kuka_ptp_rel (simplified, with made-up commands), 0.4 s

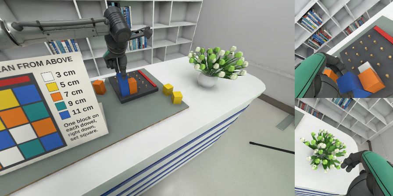R joints -7 128 49 52 121 -87 -16, 579 -468 402, -1 1 -100, 98 20 -1, 63, tips 15 8 125, 24 86 126, 6 85 125, -10 40 66, -21 39 59. L joints 130 28 -102 85 71 -87 86, 672 115 149, 0 0 -100, -87 -49 0, 35, tips 15 -22 124, 24 -72 125, 6 -72 125, -10 -43 56, -22 -42 51. Torso joints 94. Base. Head 0 22. Camera 245 0 386, 75 0 -66, 0 -100 0

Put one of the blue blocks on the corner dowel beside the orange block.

R: GRIP(62.9)
L: PTP_REL {A1 -0.07, A2 0.02, A3 0.03, A4 -0.03, A5 -0.06, A6 0.01, A7 -0.03}
L: GRIP(20.5)
L: SET_thumb({thumb_x -1.3, thumb_y 15.5, thumb_z 4.0})
L: SET_index({index_x 1.0, index_y -6.5, index_z 1.4})
L: SET_middle({middle_x -0.1, middle_y -6.7, middle_z 2.0})
